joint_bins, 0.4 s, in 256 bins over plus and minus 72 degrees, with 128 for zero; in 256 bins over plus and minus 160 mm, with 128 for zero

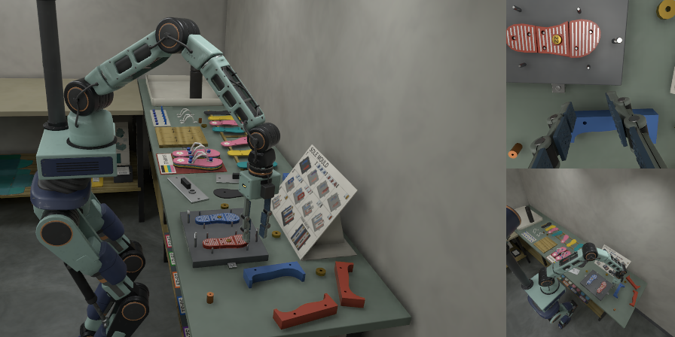R joints 35 49 -10 84 9 47 26, 460 -379 845, 0 -1 -100, 96 28 -1, 43. Torso joints 351. Base. Camera 96 -1467 1559, 27 87 -41, 96 -27 8

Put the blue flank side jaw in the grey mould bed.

136 133 138 116 118 134 91 80 128 128 128 128
